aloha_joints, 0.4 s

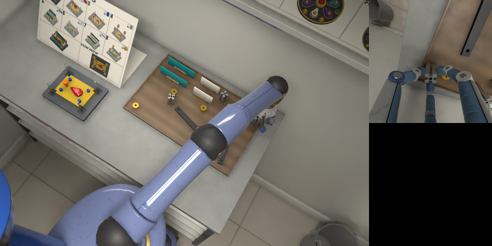R joints 13 65 -2 46 2 66 -96, 692 -153 906, 6 -1 -100, 15 99 -1, 26, tips 0 -20 147, 19 11 147, -18 10 147. Torso joints 564. Base. Camera 38 -134 2079, 38 16 -91, 53 -84 7
[0.223, 1.127, -0.038, 0.800, 0.038, 1.155, -1.676, 0.18, 0.000, -0.020, 0.147, 0.019, 0.011, 0.147, -0.018, 0.010, 0.147, 0.564, 0.000, 0.000, 0.000]

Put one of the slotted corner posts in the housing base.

[0.222, 1.100, -0.037, 0.795, 0.036, 1.187, -1.674, 0.05, 0.000, -0.007, 0.141, 0.003, 0.001, 0.138, -0.001, 0.001, 0.138, 0.564, 0.000, 0.000, 0.000]
